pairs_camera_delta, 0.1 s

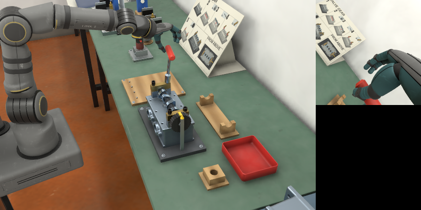R 44 -213 1178, 37 61 70, 75 -64 16, 43, tips 13 9 105, 20 65 105, 5 65 105. Base. Camera 784, -4 -81 -59

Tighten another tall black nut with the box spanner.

position x=-13 y=+10 z=-8 rotation rx=-1.4 ry=+1.3 rz=+6.0 grip=-41 thumb thumb_x=+2 thumb_y=+31 thumb_z=-7 index index_x=-1 index_y=-12 index_z=-2 middle middle_x=+0 middle_y=-12 middle_z=-3 | base forward=+0 left=+0 turn_left=+0.0
